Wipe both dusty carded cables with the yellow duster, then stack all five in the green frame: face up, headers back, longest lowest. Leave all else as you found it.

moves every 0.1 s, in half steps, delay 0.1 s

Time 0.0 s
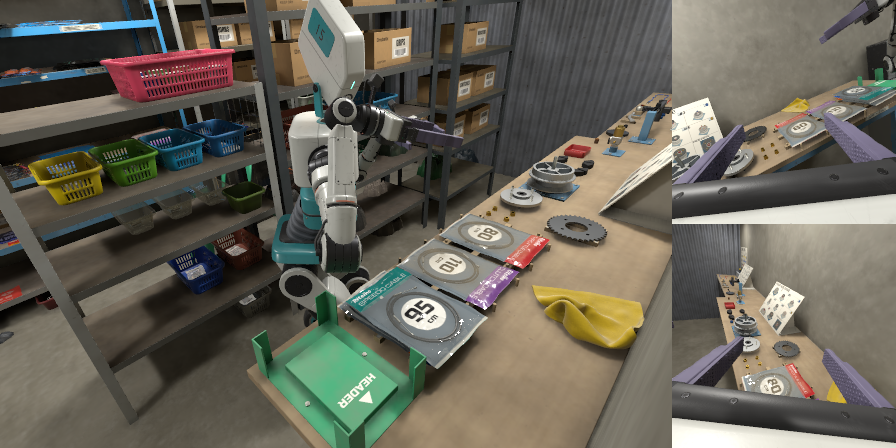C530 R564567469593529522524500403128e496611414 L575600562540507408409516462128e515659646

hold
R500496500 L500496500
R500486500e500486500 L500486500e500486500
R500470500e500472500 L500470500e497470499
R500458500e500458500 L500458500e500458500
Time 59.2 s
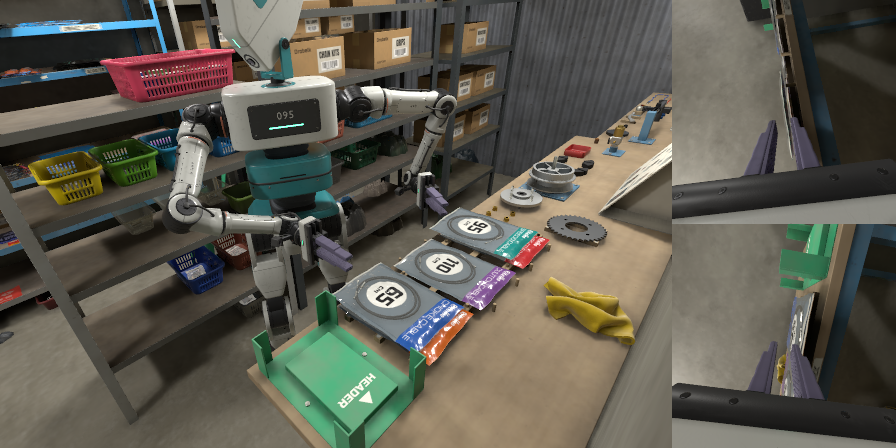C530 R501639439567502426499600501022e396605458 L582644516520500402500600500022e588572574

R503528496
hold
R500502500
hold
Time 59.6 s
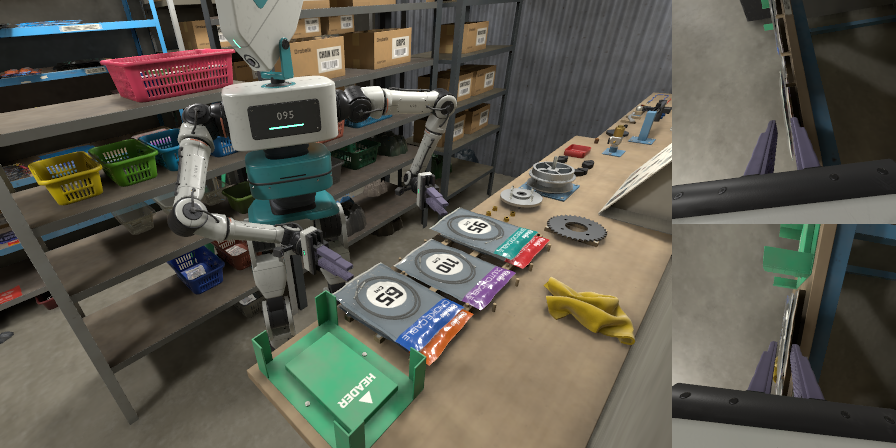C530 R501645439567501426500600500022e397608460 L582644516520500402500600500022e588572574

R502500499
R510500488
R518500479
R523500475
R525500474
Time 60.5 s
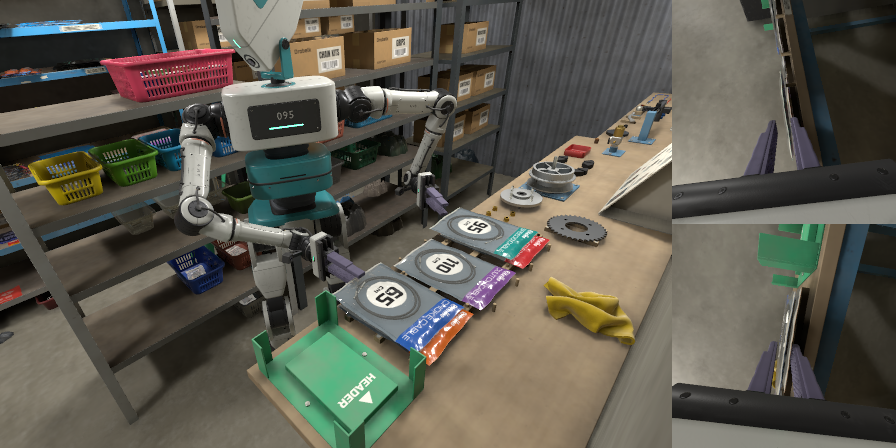C530 R509645431567501426500600500022e402607459 L582644516520500402500600500022e588572574

Re504494495
R500500500500500500478
hold
hold
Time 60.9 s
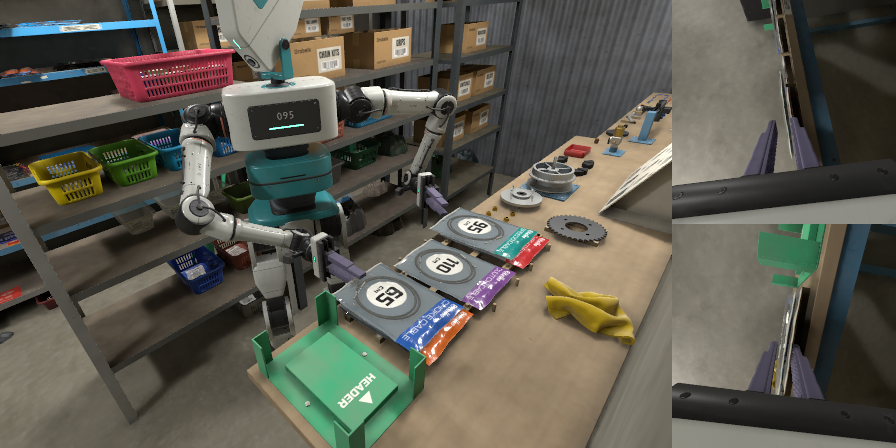C530 R509645430567501426499600500022e403607459 L582644516520500402500600500022e588572574

hold
hold
hold
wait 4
R500464500 L474502475501500502500
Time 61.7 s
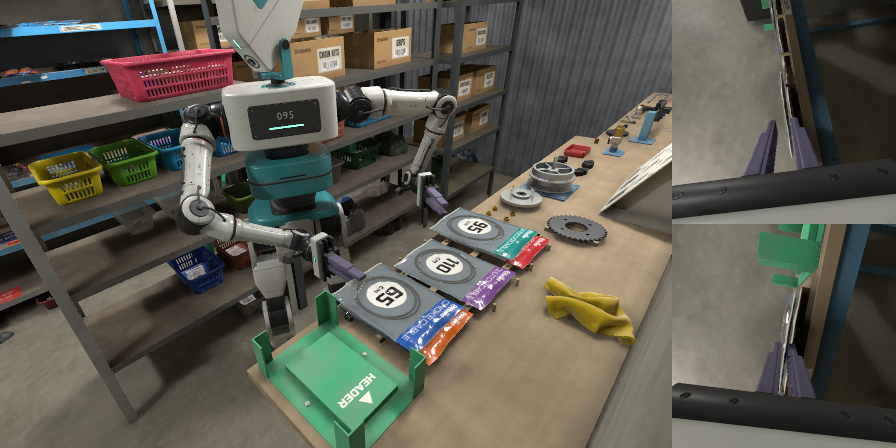C530 R509645430567501426500600500010e403607459 L582644516520500402500600500022e588572574

R500428500 L445502452502500504500
R495404496e482454473 L428500436504500503500
R488400490496502497500e482450473 L422502433505500504500
R466420470496504497500e464456478 L420504429505500504500
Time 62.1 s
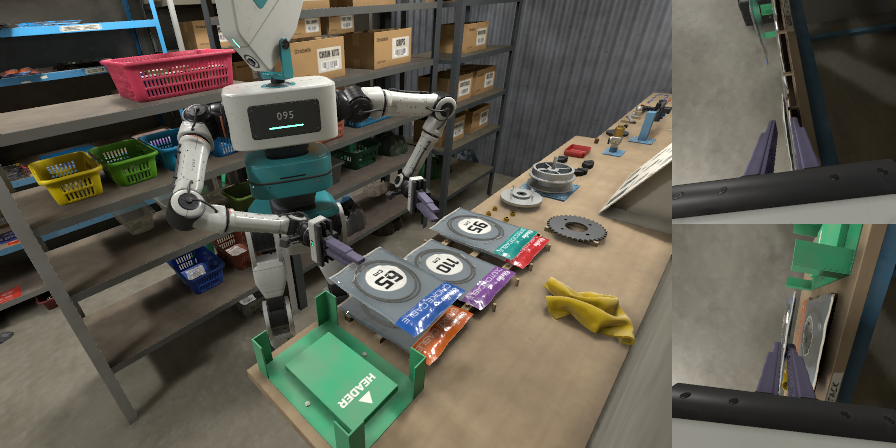C530 R508630430567502426499600501010e400601455 L570645505520502402498600502022e588574574

R440448450496508497500e442464485 L419504427505502504500
R423476434496510497500e434472494 L419502427505502504500
R418492430499512498500e432476499 L419500427505502504500
R416500431499512498500e435480505 L421500426
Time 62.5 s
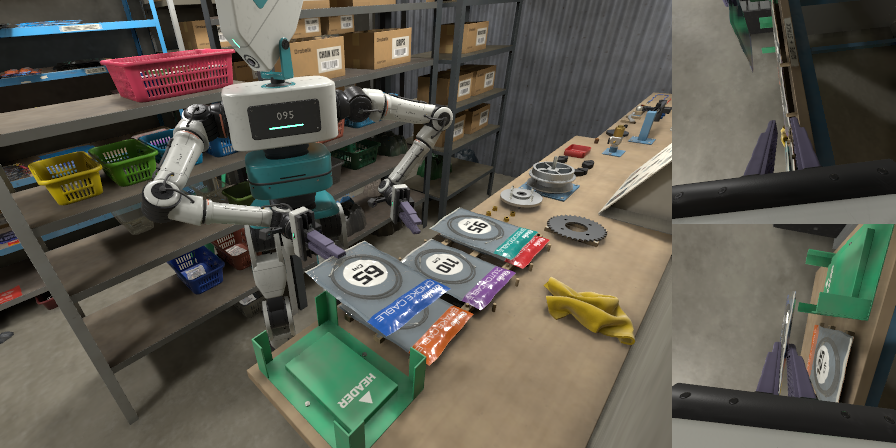C530 R495620418562500422500600500010e388592451 L552645489520506402495600505022e586584574

R415502432499512498500e438480507 L423500425504502503500
R414502430497514499500e440480511 L423500425504504500500e473572474
R416500429498514501500e444482514 L424500424e469572467
R416500429500512500500e447480514 L425500422502504499500
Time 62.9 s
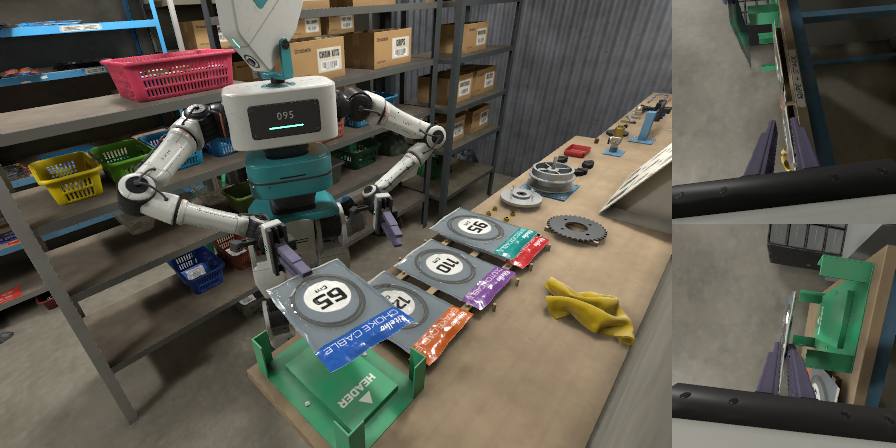C530 R476621403555500416500600499010e374587453 L535645472518508402495600507022e580600571

R416500431499512498500e451480514 L427498421501504497500
R415502432497512499500e456486516 L427496421502506495500
R416502431497512499500e459488517 L430498422502506495500
R414500430500512500500e463482515 L444502428
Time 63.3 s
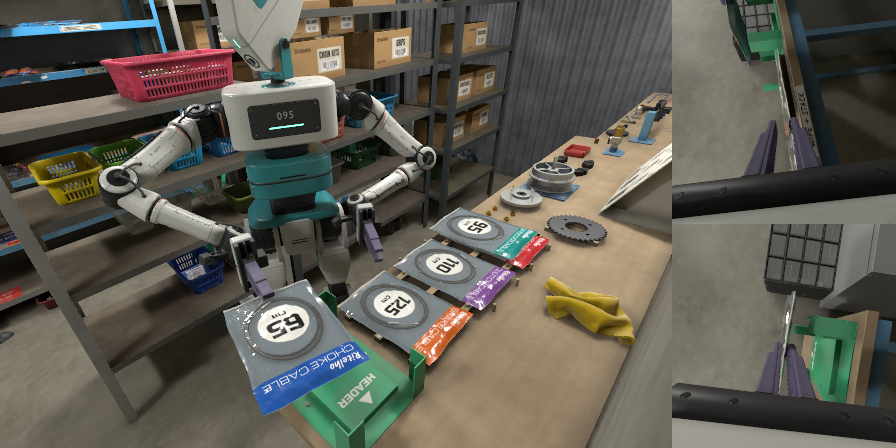C530 R458621388547499412500600499010e363583456 L519645454516508402498600508022e570616561

R415500432500514500500 L461504439502502499500
R415500432500514500500 L481504465502502499500
R416500431497512499500 L494502489
R416500434497512499500e482488509
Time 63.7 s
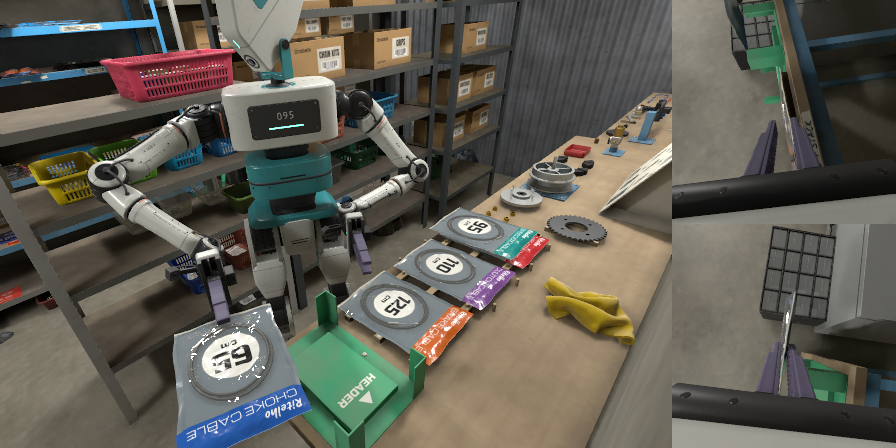C530 R439621372539500408500600500010e356580459 L512645443515508401499600508022e562624552

R420502438500512500500
R436500447500510500500
R453500461
R475498482499504498500
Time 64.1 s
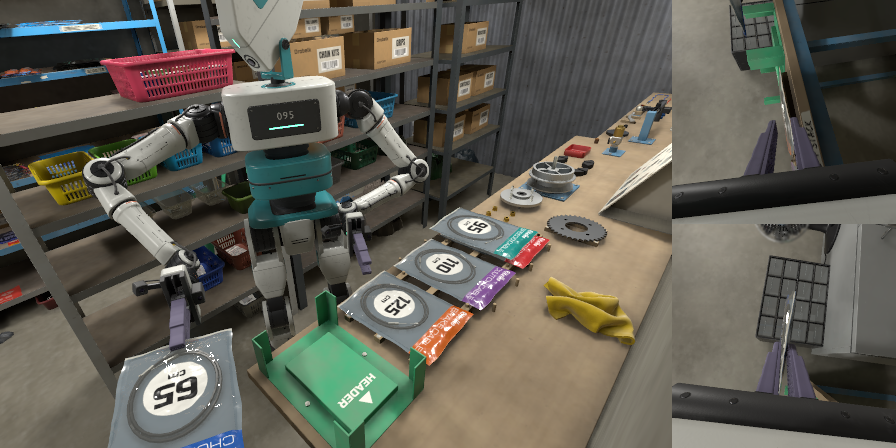C530 R424622359532499405500600499010e353579461 L512645443515508401499600508022e562624552

R491498496
hold
R502498499498500501500
R500498500 L499502498
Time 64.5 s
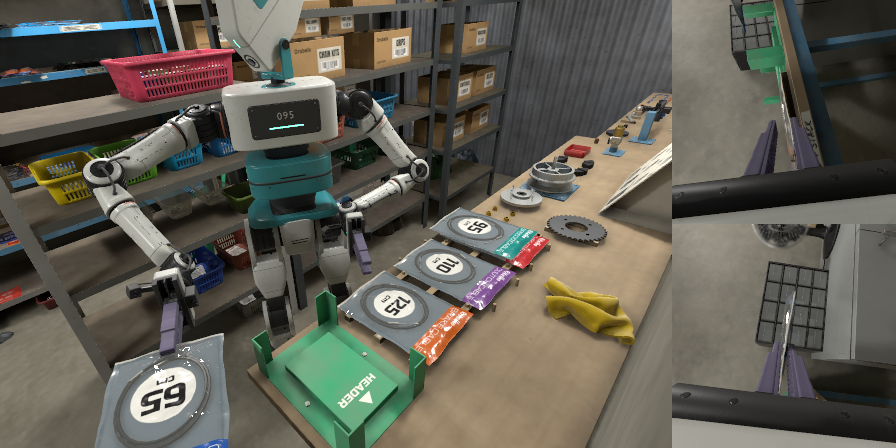C530 R422622358531499405501600499010e353579461 L512645443515508401499600508022e562624552

L492502489500492500500
L484504479500486500500
R500500500 L489506474500490500500
L502506474500496500500
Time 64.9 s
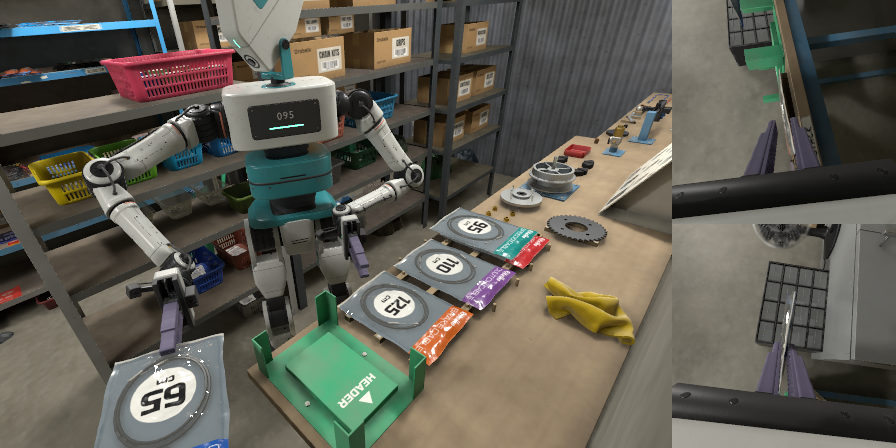C530 R422622358531499405500600499010e353579461 L510646440521508402498600508022e557628550

L507506474
L506506472
L505502470
L506500472
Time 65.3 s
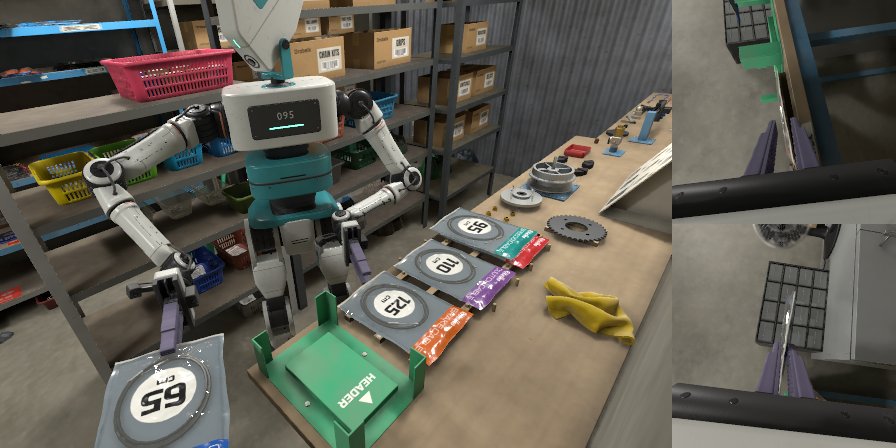C530 R422622358531499405500600499010e353579461 L511647434522508403498600508022e555629546

L506500472
L507500474
L503500485
L502500495
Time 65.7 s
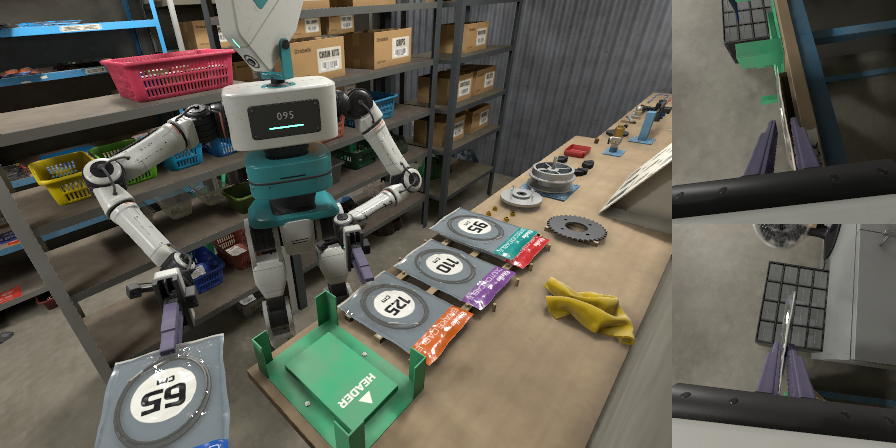C530 R422622358531499405500600499010e353579461 L513647428521508403498600508022e554629543

hold
L500500500500500500478
hold
hold
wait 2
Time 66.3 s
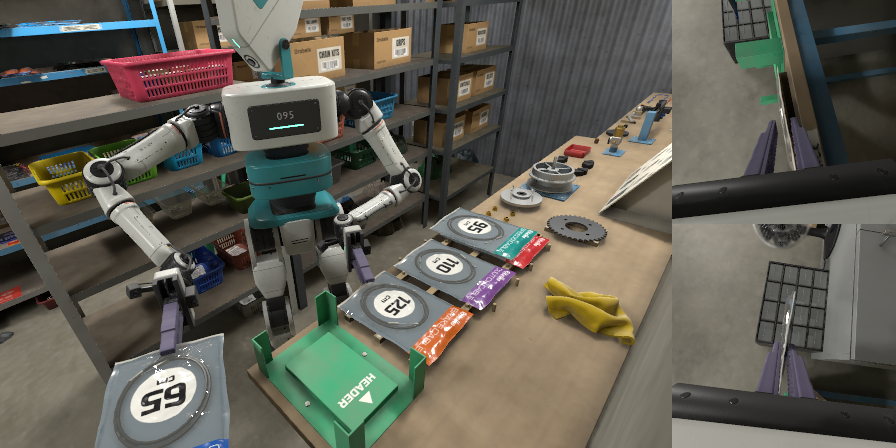C530 R422622358531499405500600499010e353579461 L513647428521508403498600508014e554629542

hold
hold
L501502502495500498500e500498496
L501502502490500498500
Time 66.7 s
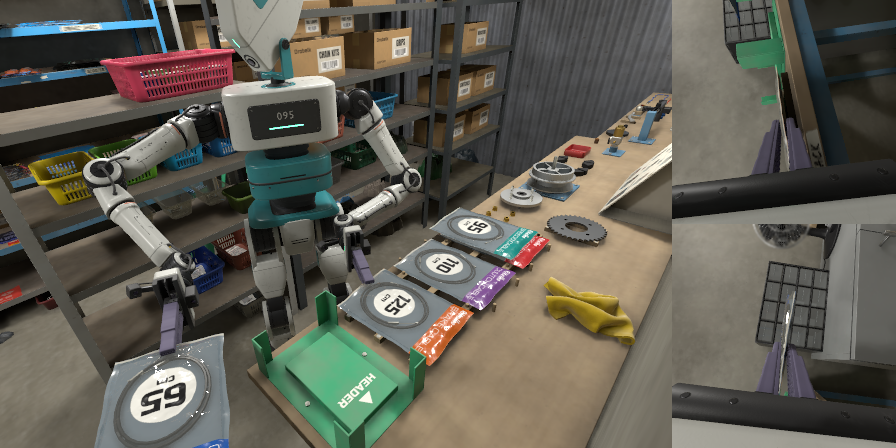C530 R422622358531499405500600499010e353579461 L513647428521507402499600506011e554629542

L500500500493500499500
hold
hold
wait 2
L500464500499500498500
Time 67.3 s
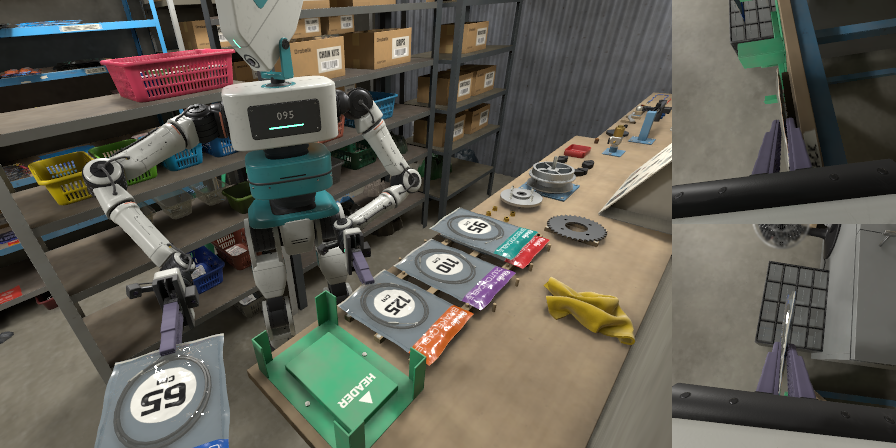C530 R422622358531499405500600499010e353579461 L513647428521503402499600502010e554629542

L500428500497500499500
L502404499
L495400496495500498500e513488482
L480408479
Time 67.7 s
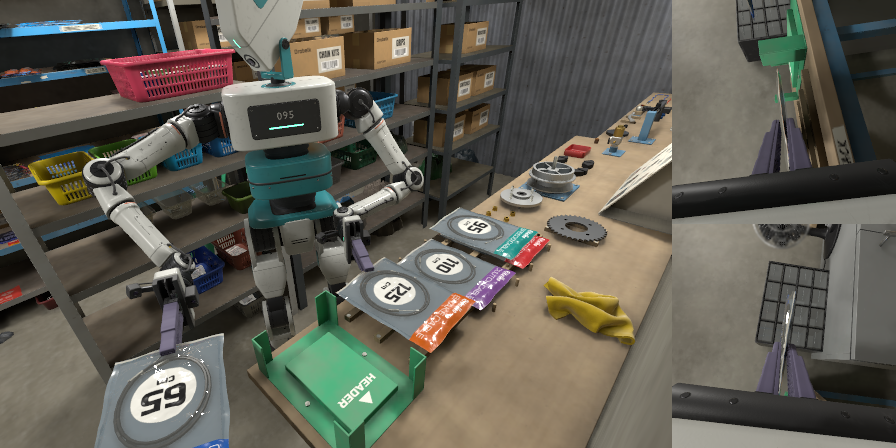C530 R422622358531499405500600499010e353579461 L513635428521503402499600503010e556628542

L461426460495500498500
L443458442
L432486430497504499500
L427498425e434502430
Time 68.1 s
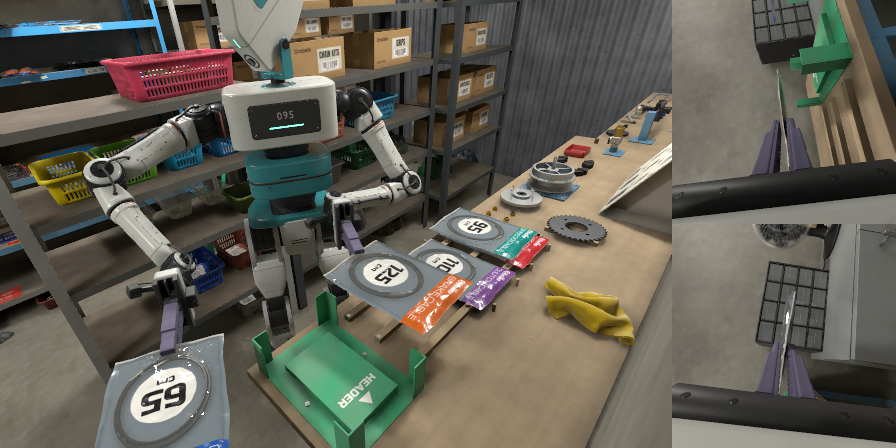C530 R422622358531499405500600499010e353579461 L505619420522500402500600500010e550629531

L427500425500504500500e432496430
L425500426e429492433
L427502425500504500500
L430506431
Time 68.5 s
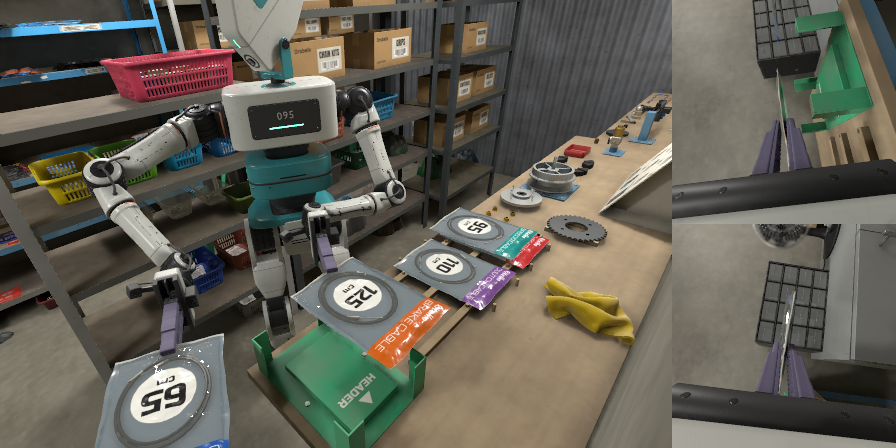C530 R422622358531499405500600499010e353579461 L489619403520500402499600500010e534628516

L439512439
L458528459500502500500
L480540479
L495530494
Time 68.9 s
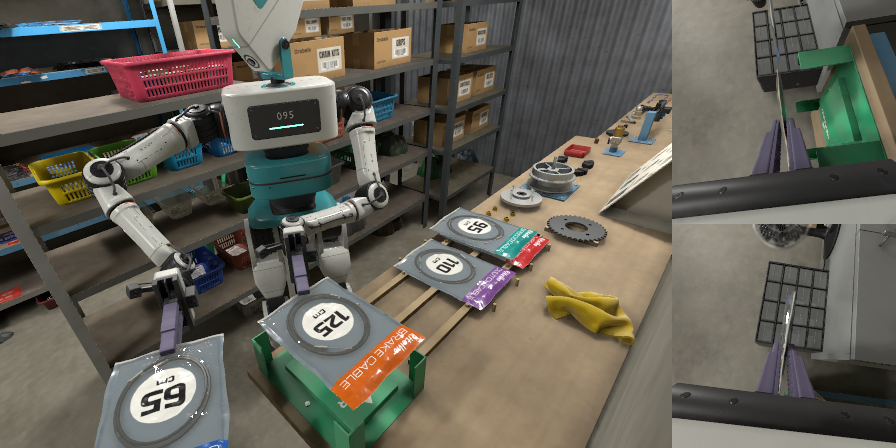C530 R422622358531499405500600499010e353579461 L477622390519501402499600500010e520625506

L500512500
hold
hold
L500504500499502498500
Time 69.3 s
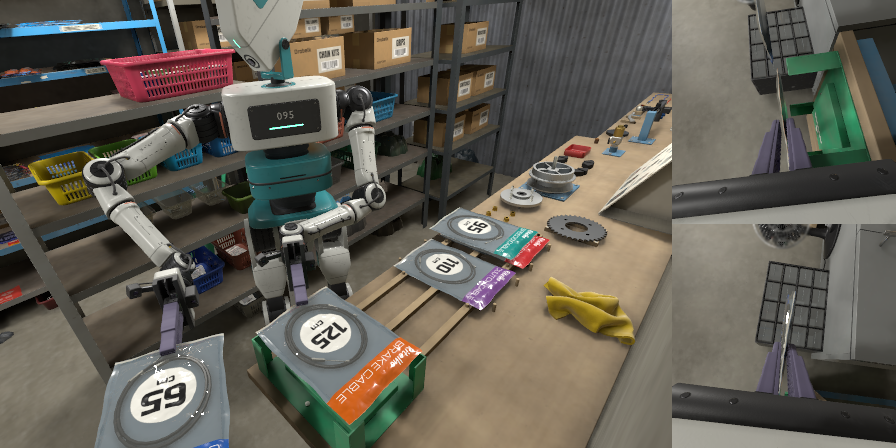C530 R422622358531499405500600499010e353579461 L476626389518501402499600501010e519625507

L500512500
L501526502497500499500e502500499
L501536502
L502540499
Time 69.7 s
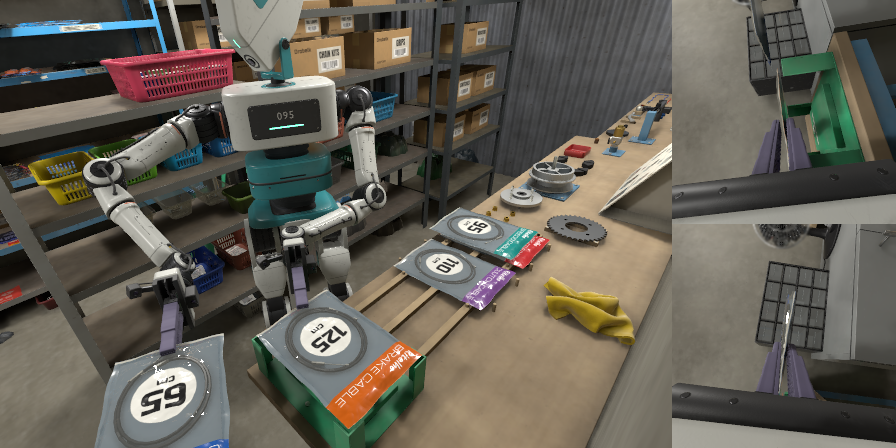C530 R422622358531499405500600499010e353579461 L476629389517501402499600500010e519626507

L498540501
L498542501
L498542501
L500540500
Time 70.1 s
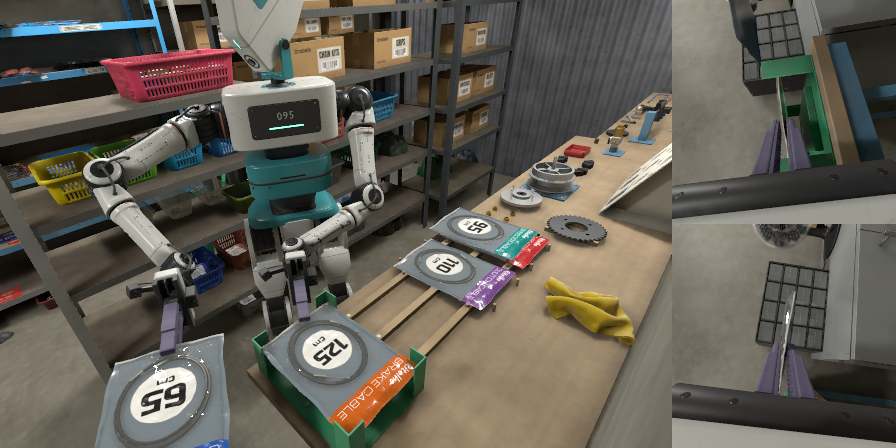C530 R422622358531499405500600499010e353579461 L476639389517500402500600500010e517626507

L501536502500500500510
L501522502500500500506
hold
hold
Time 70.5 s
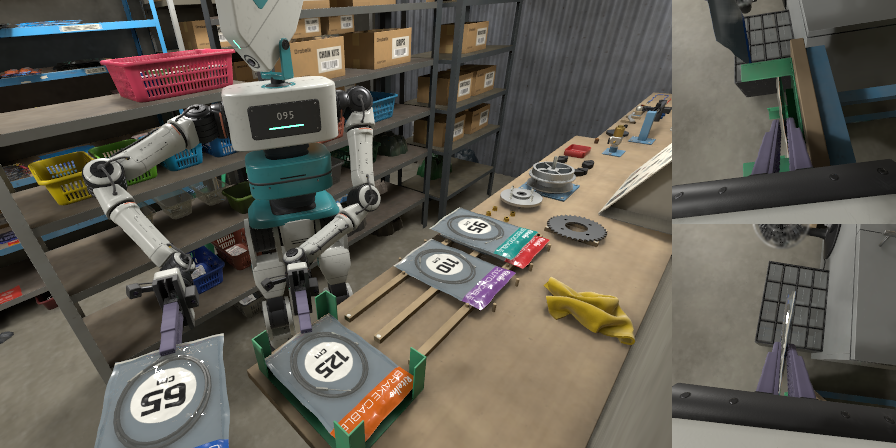C530 R422622358531499405500600499010e353579461 L476646389517500402499600500020e515627508

L500502500
hold
hold
L500498500
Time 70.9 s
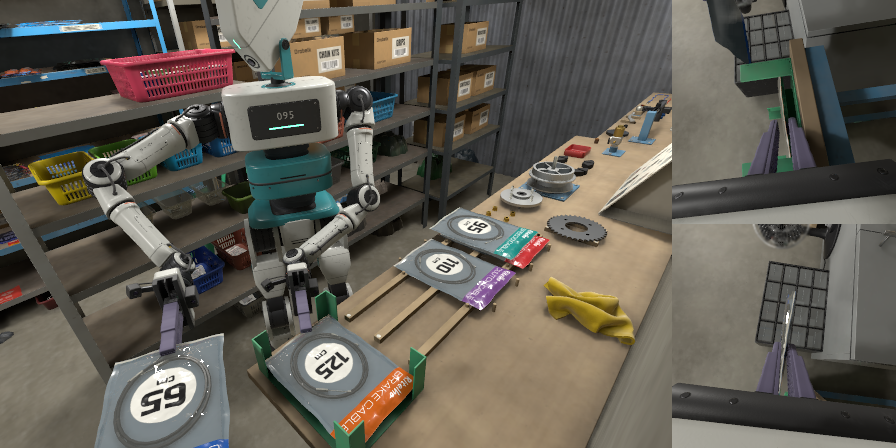C530 R422622358531499405500600499010e353579461 L476646389517500402500600500016e515627508

hold
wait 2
L495500534e517510516
L490500566e527522535
L490500584e529528550
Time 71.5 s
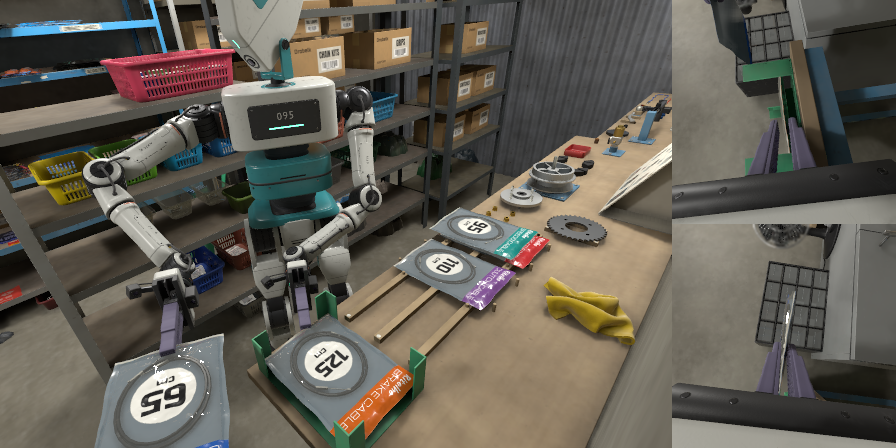C530 R422622358531499405500600499010e353579461 L475646394517500402499600500017e516628509

L498498587500500500506e531528556
L525500586e549524560
L551500584e568516561
L569500579502498499500e580506562
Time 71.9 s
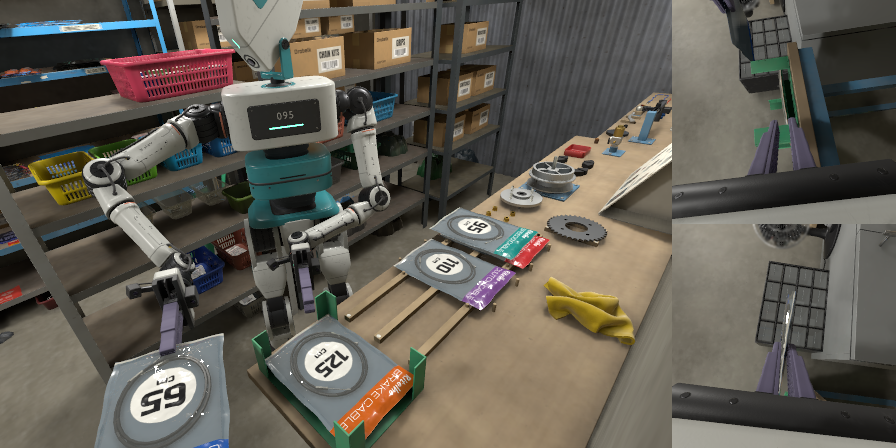C530 R422622358531499405500600499010e353579461 L478646413517501401499600501020e524633521

L577498575e583498563
L581498573e585490564
L581498573500500500500
L583498572503500501500
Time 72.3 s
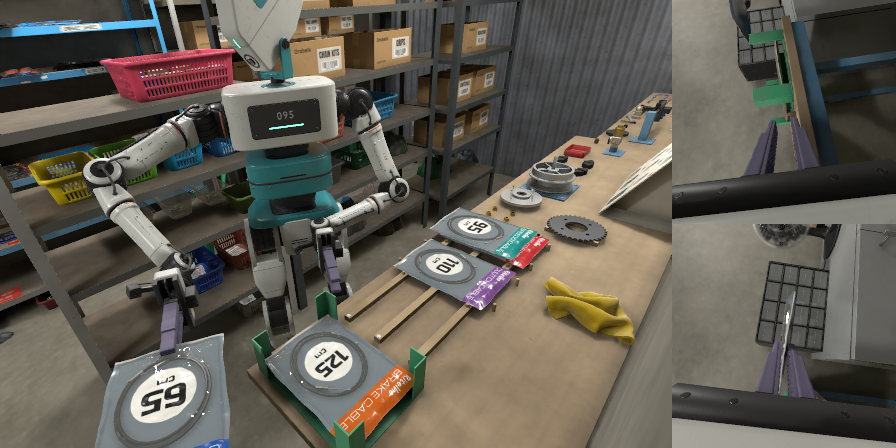C530 R422622358531499405500600499010e353579461 L494646430517503401499600503022e542633535

L582496570
L582498570500498500500e574460559
L583498572e573450557
L581498573502498499500e568442557
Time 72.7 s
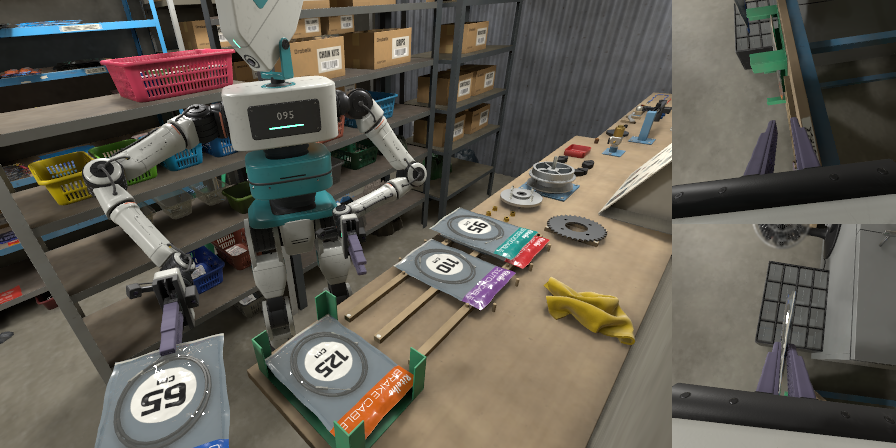C530 R422622358531499405500600499010e353579461 L511645446517505402499600505022e560626549

L580498571e563434555
L580498571502498499500e559428553
L581498573e555422548
L581498573
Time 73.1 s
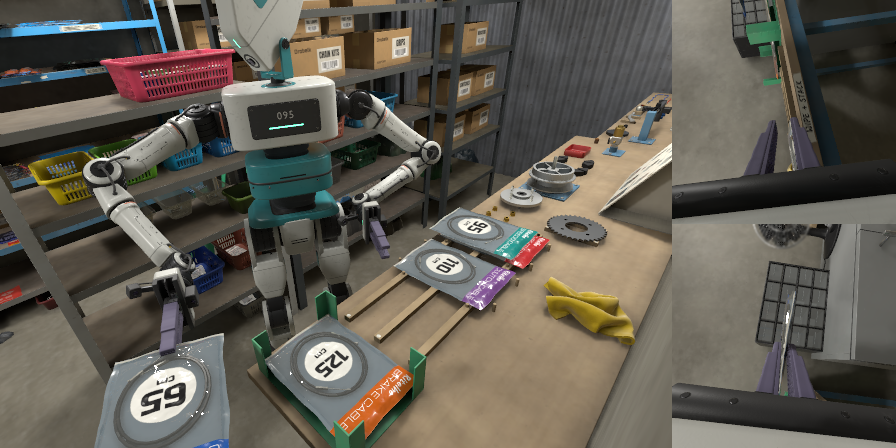C530 R422622358531499405500600499010e353579461 L529645462517507402499600507022e574611562

L576498568500498500500
L567502551503498501500
L557506531
L534504514
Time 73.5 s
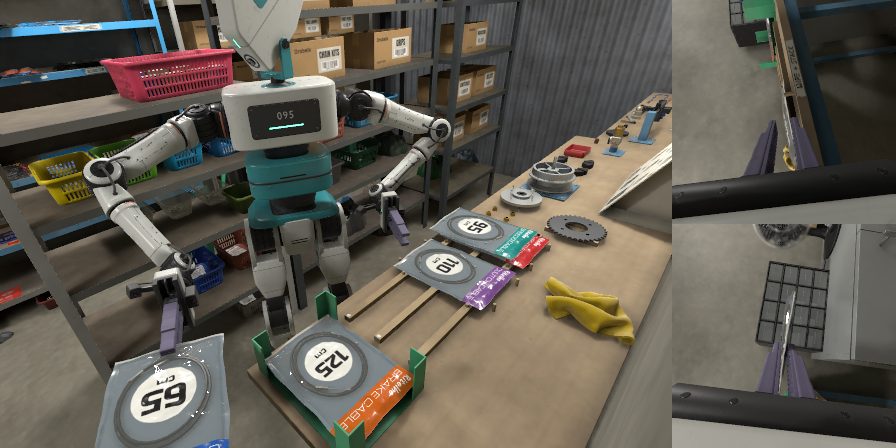C530 R422622358531499405500600499010e353579461 L544645475517509402498600509022e583594569

hold
hold
hold
L502504487
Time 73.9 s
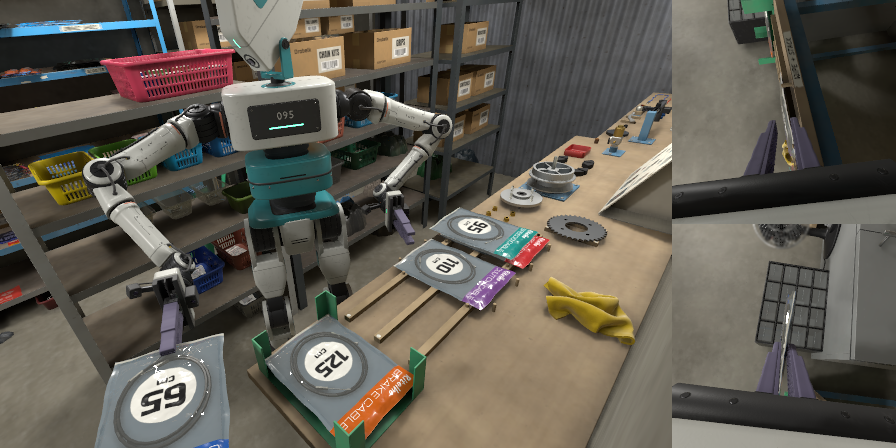C530 R422622358531499405500600499010e353579461 L547645476518508402499600508022e584591570

L505508475
L504508469
L504506469
L507504469
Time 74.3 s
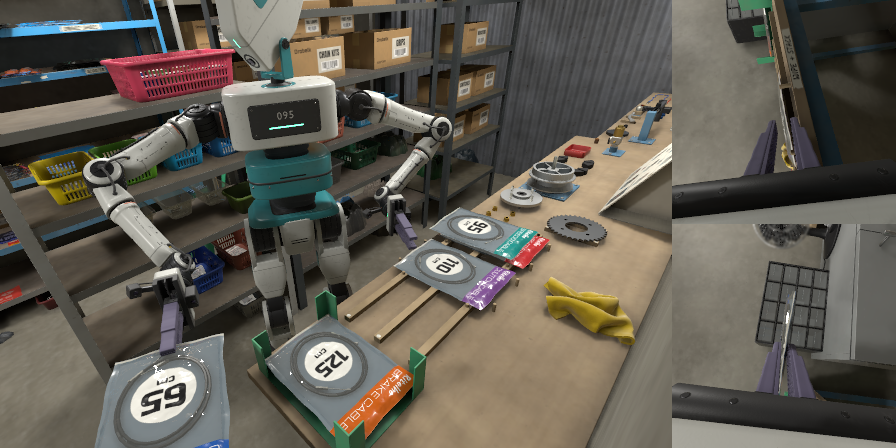C530 R422622358531499405500600499010e353579461 L548647471518508402499600508022e584593569

L507502469
L505500470
L504498473
L504490482499500503500
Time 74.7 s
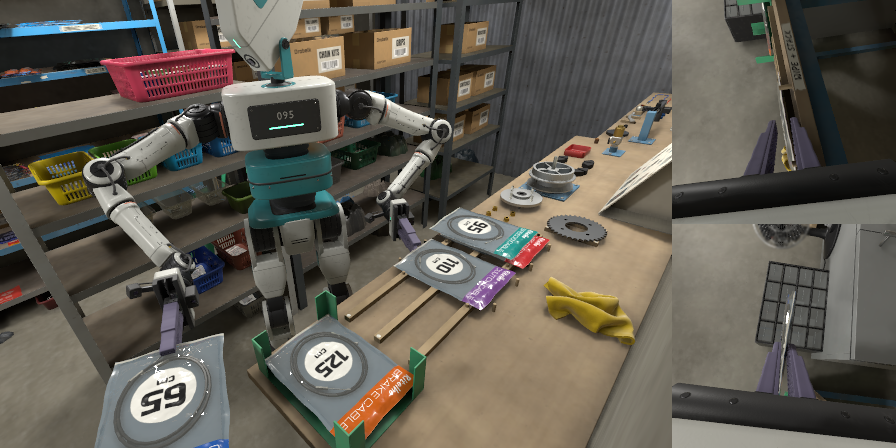C530 R422622358531499405500600499010e353579461 L549647464518508402499600508022e583595567

L504480491498500505500
L503478494499500507500
L507484492498500505500
L511492490497500504500
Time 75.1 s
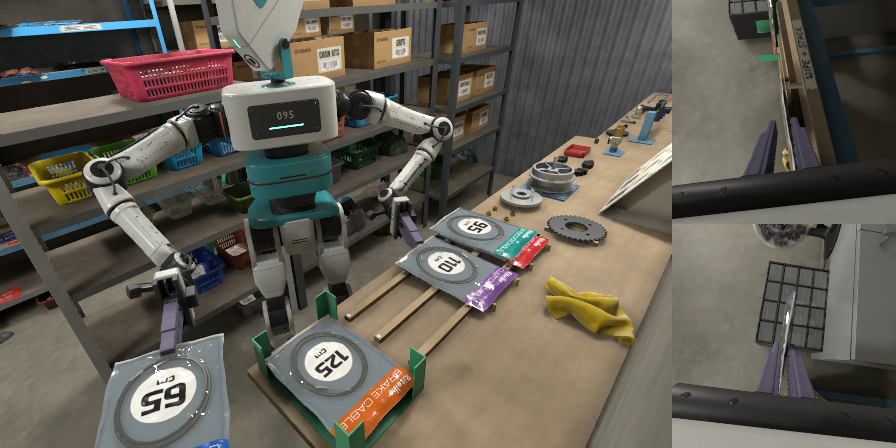C530 R422622358531499405500600499010e353579461 L550643462518508402494600508022e584593566

L512498489
L510500493
hold
hold
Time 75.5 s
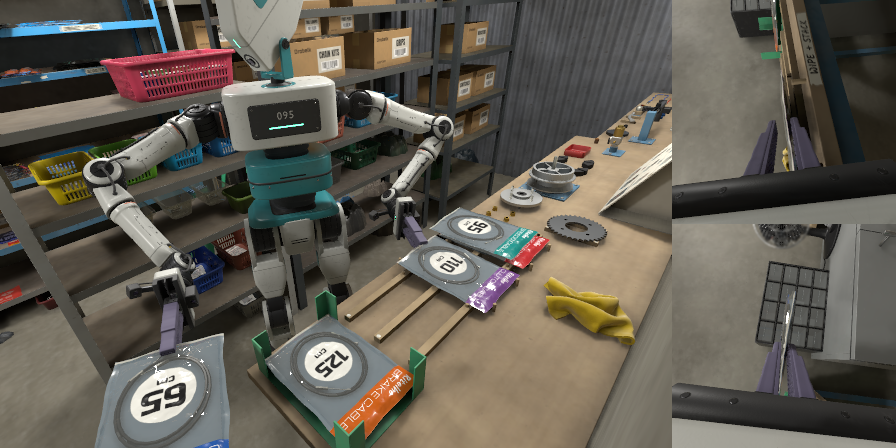C530 R422622358531499405500600499010e353579461 L552643460518508402494600507022e585592566

L500500500500500500478
hold
hold
hold
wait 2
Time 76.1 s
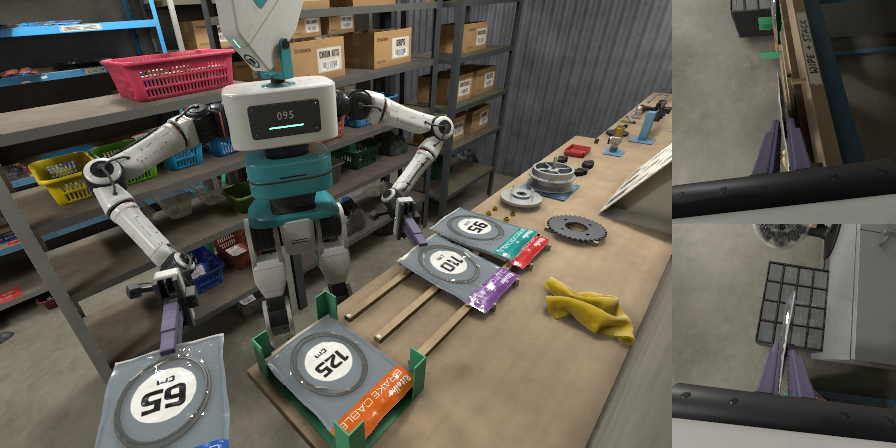C530 R422622358531499405500600499010e353579461 L552643460518508402494600507010e585592566

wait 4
L496462500495500496500
L487426498491500491500
L468418478490500489500
L448430457489500492500e492532472
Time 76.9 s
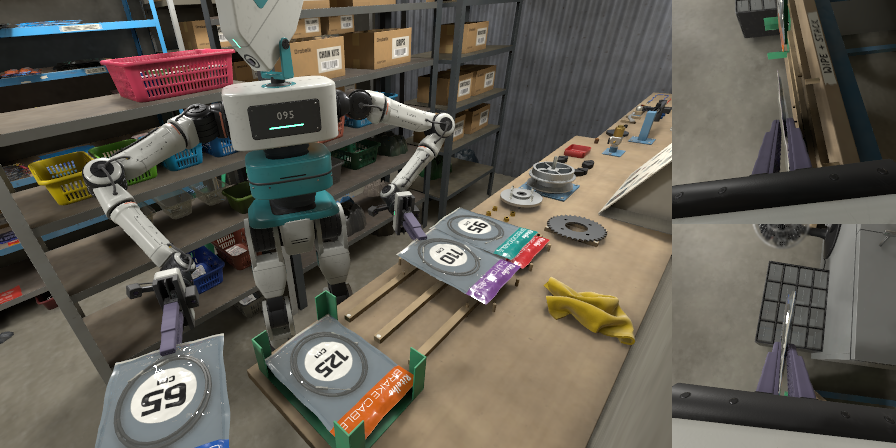C530 R422622358531499405500600499010e353579461 L551635460518505402496600504010e586590566

L432452439
L422472428
L418480425
L419484427
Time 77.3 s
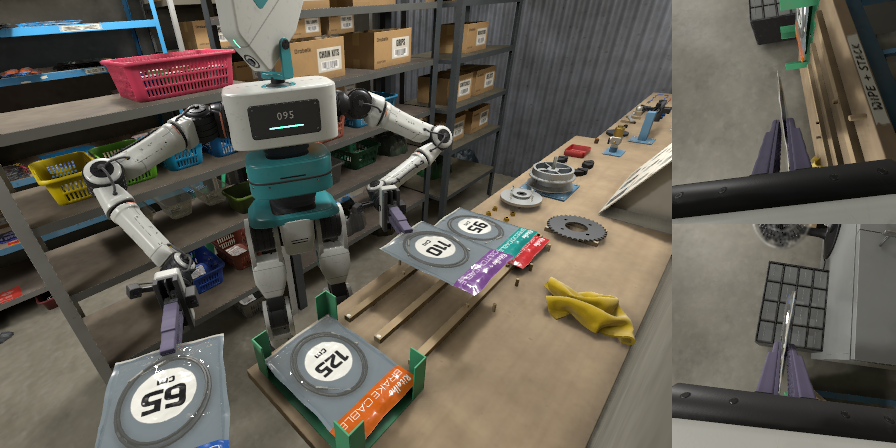C530 R422622358531499405500600499010e353579461 L537625447519500402500600500010e581602558

L425486431500502500500
L430486435e448548426
L428486432
L422490428
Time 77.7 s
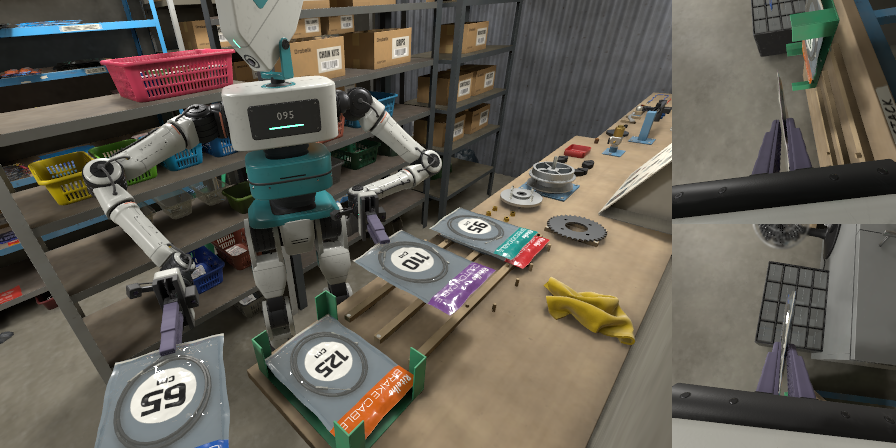C530 R422622358531499405500600499010e353579461 L521621432518500402499600500010e569617542

L418494425
L417496424
L417498424e422512424
L418500425e421502426
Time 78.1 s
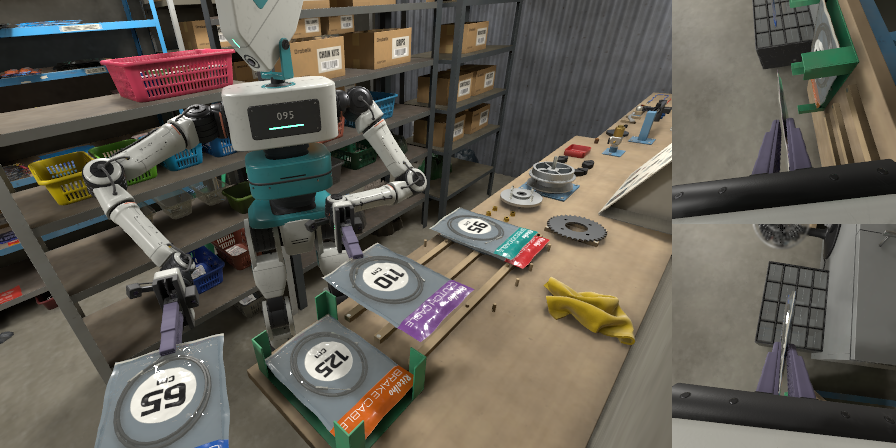C530 R422622358531499405500600499010e353579461 L504619415518500402500600500010e552625525

L420500424e417496433
L420502424e416492438
L422504428e416486442
L428510436e420482451
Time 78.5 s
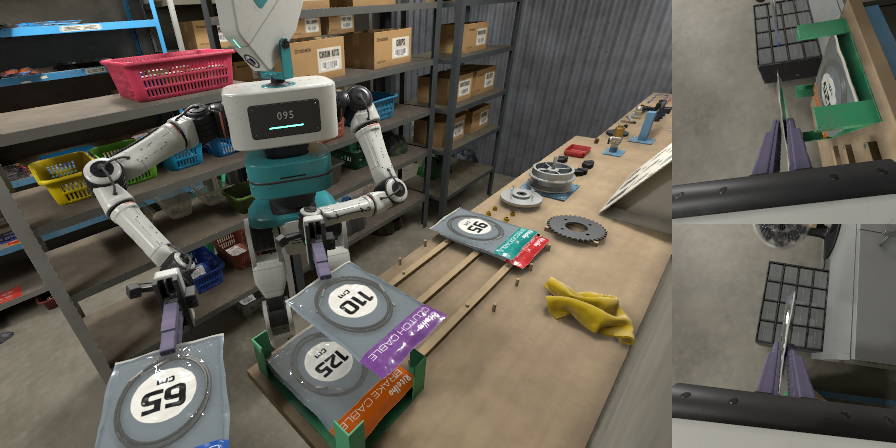C530 R422622358531499405500600499010e353579461 L486619398518500402500600500010e534624509

L450528456
L475544479
L494534492
hold
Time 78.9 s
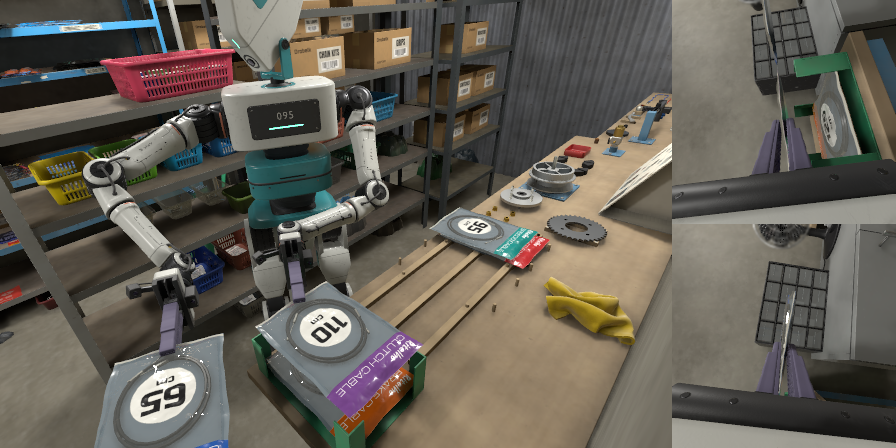C530 R422622358531499405500600499010e353579461 L475624388518500402500600500010e520622502

hold
L501500502
hold
hold
L500506500
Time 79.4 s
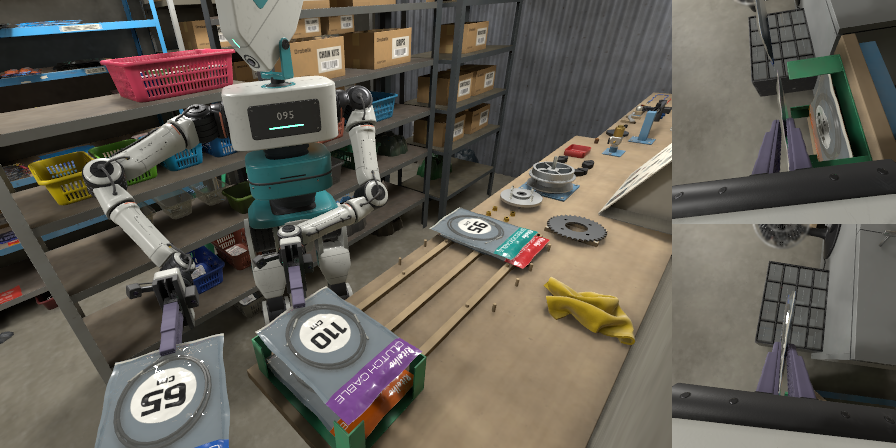C530 R422622358531499405500600499010e353579461 L475626387518500402499600500010e520622502

L500512500
L500524500500500500500
L500534500501500502500
L500538500501500502500
